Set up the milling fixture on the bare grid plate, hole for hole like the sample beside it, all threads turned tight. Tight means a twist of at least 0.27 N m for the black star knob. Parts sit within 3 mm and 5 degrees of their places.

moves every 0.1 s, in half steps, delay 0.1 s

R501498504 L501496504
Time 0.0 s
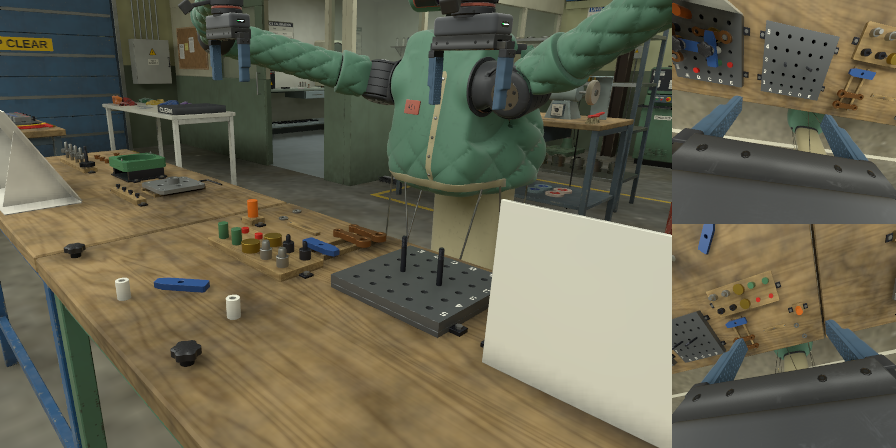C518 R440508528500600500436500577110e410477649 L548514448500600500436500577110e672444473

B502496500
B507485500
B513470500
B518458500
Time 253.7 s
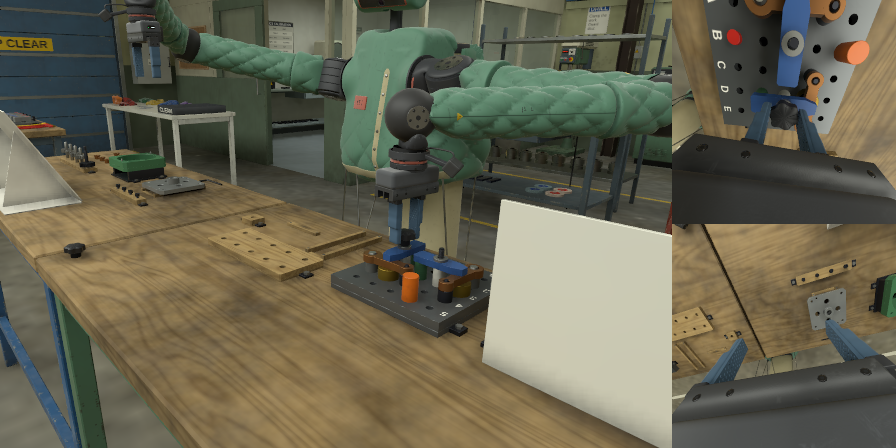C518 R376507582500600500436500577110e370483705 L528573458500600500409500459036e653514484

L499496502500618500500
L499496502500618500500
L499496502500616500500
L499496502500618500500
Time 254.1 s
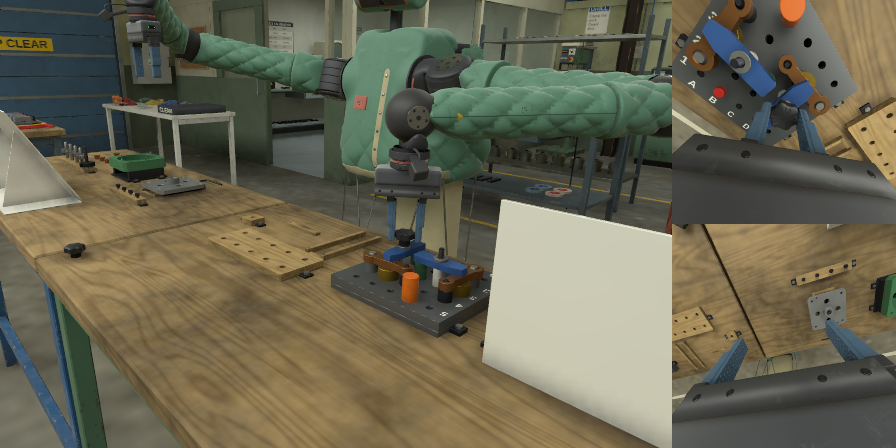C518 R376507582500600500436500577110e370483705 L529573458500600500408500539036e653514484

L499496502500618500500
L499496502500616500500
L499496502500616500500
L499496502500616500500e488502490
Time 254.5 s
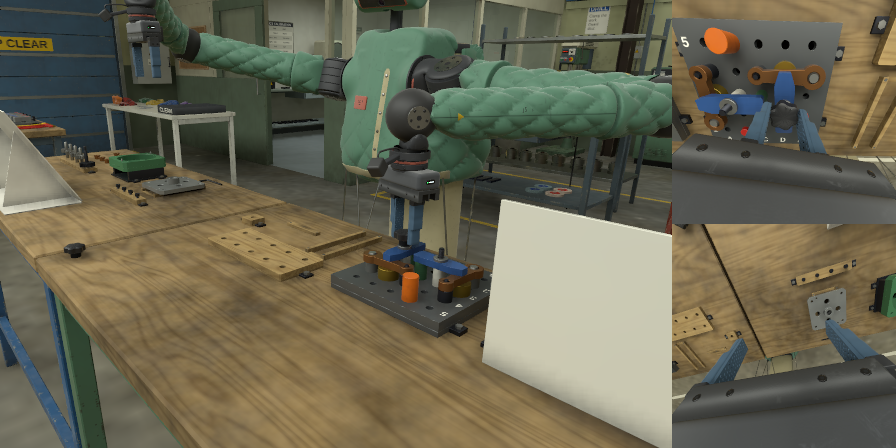C518 R376507582500600500436500577110e370483705 L529573458500600500468500595036e653515484

L499496502500616500500
L499496502500616500500
L499496504500616500500
L499496504500618500500
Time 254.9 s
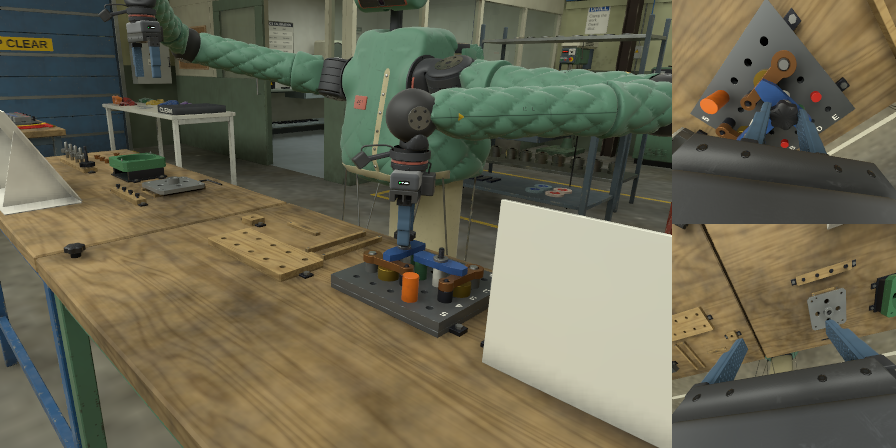C518 R376507582500600500436500577110e370483705 L529574457500600500547500588036e653514484

L499496504500618500500
L499496504500618500500
L499496504500618500500
L499496504500616500500
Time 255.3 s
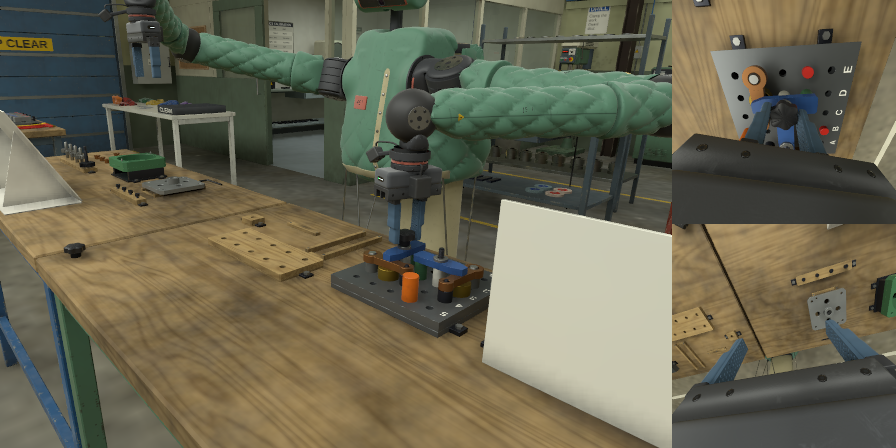C518 R376507582500600500436500577110e370483705 L529574457500600500597500525036e653514484

L501496504500616500500
L501496504500620500500
L501496504500616500500
L501496504500614500511
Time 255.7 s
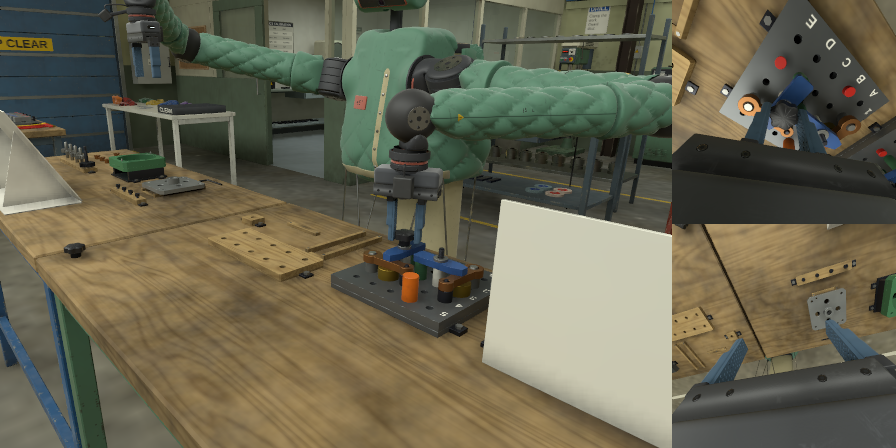C518 R376507582500600500436500577110e370483705 L528574457500600500583500445036e653514484

L501496504500592500500
L501496502500566500500
L499496502500518500500
L499496502500470500500
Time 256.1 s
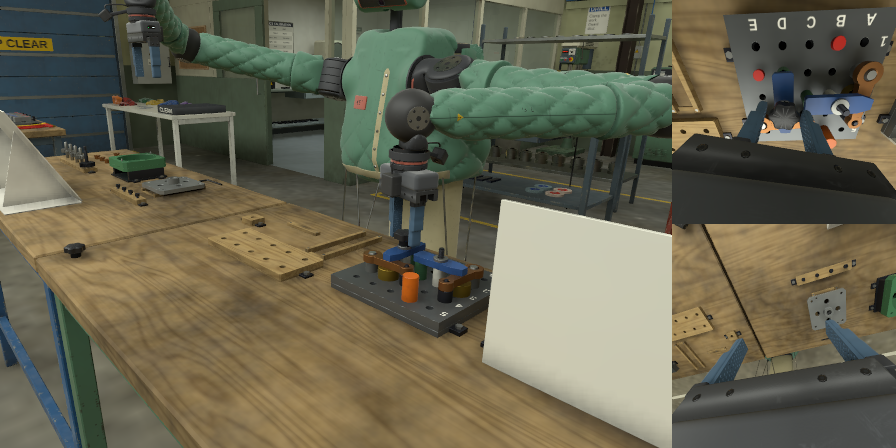C518 R376507582500600500436500577110e370483705 L529574458500600500540500408047e652515484

Re497506487 L499496502500428500500e489500493
L501496502500402500500
L501496502498388499500
L501498504498386499500
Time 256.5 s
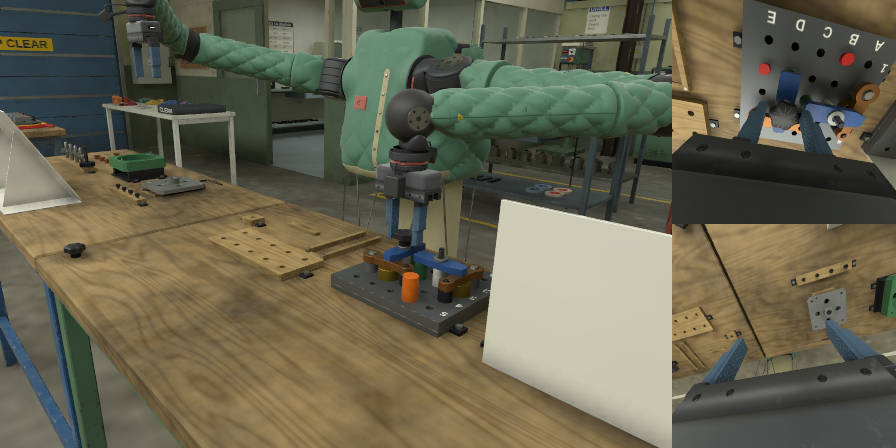C518 R376507582500600500436500577110e370483705 L528573457500600501580500441047e653514484

L501496502500390500500
L499496502500392500500
L499496502500390500500
L499498504500388500500
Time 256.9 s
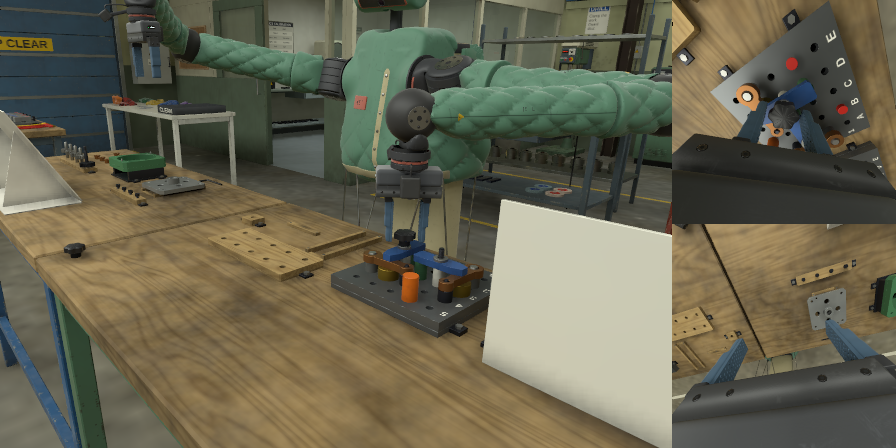C518 R376507582500600500436500577110e370483705 L528574457500600500599500514047e652514484

L501496502500388500500
L501496502500390500500
L501496502500392500500
L501496504500390500500
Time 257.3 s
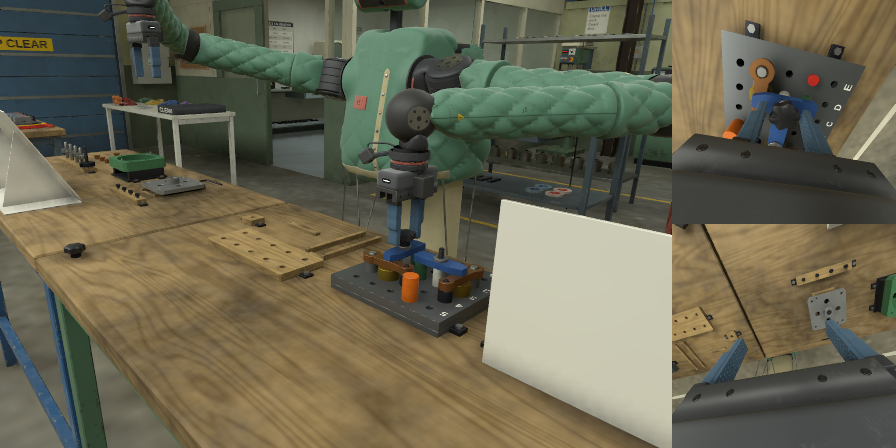C518 R376507582500600500436500577110e370483705 L528574457500600500560500580047e653514484

L501496504500392500500
L499496502500392500500
L499496502500390500500
L501496502500392500500
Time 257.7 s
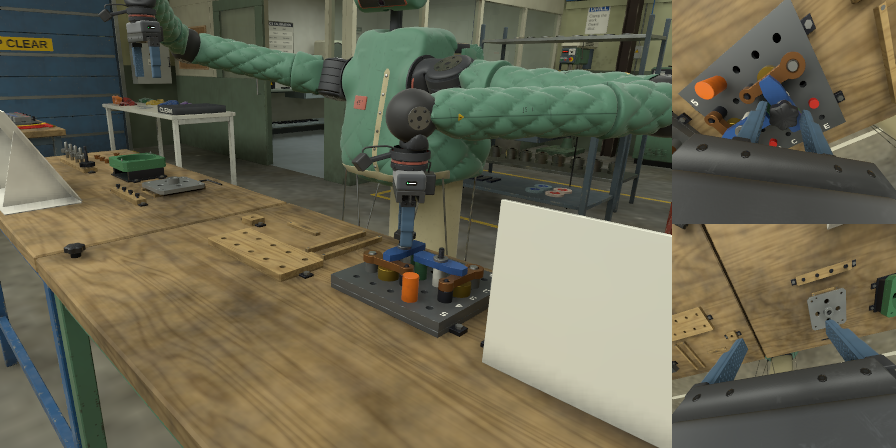C518 R376507582500600500436500577110e370483705 L528573457500600500487500599047e653514484

L501498504500390500500
L501498502500390500500
L499496502500388500500e486504490
L499496502500392500500
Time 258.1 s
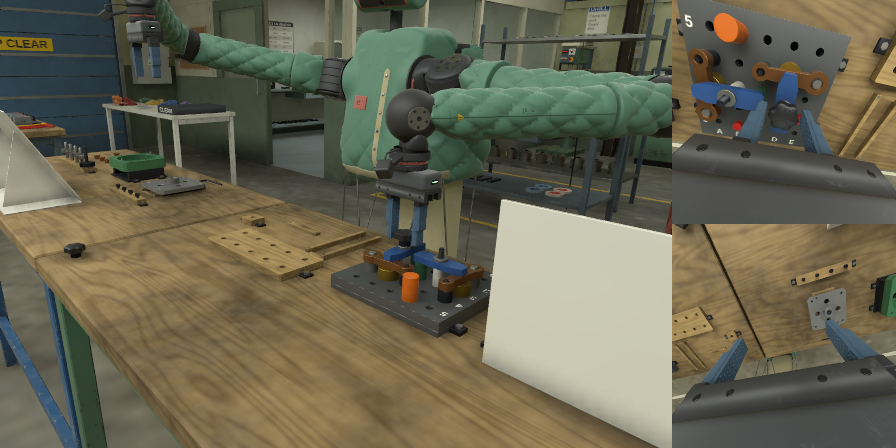C518 R376507582500600500436500577110e370483705 L529574457500600500421500562047e653514484

L499494504500390500500
L501498504500392500500
L501496502500392500500
L501496502500388500500
